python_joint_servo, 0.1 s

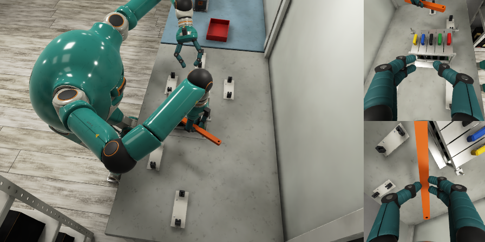R joints 124 69 -67 96 106 -104 -4, 520 -193 182, 0 0 -100, 47 88 0, 11, tips 0 -14 144, 12 15 146, -12 15 146. L joints 102 90 -47 127 -65 53 -114, 454 96 213, 24 -70 -68, -97 -12 -21, 34, tips 0 26 146, 12 -25 146, -12 -25 147. Torso joints 350. Base. Camera 552 -678 921, -9 56 -83, 99 17 0
right.servo_j([2.163, 1.208, -1.176, 1.678, 1.851, -1.814, -0.065])
right.gripper.move(0.011)
right.move_thumb(0.000, -0.014, 0.144)
right.move_index(0.012, 0.015, 0.146)
right.move_middle(-0.012, 0.015, 0.146)
left.servo_j([1.778, 1.578, -0.823, 2.219, -1.131, 0.932, -1.987])
left.gripper.move(0.034)
left.move_thumb(0.000, 0.026, 0.146)
left.move_index(0.012, -0.025, 0.146)
left.move_middle(-0.012, -0.025, 0.147)
torso.move(0.350)
base.move(0.000, 0.000, 0.000)

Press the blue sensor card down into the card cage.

right.servo_j([2.177, 1.172, -1.165, 1.730, 1.870, -1.810, -0.137])
right.gripper.move(0.001)
right.move_thumb(0.000, 0.015, 0.127)
right.move_index(0.012, -0.012, 0.134)
right.move_middle(-0.012, -0.010, 0.134)
left.servo_j([1.725, 1.644, -0.794, 2.243, -1.075, 0.875, -2.053])
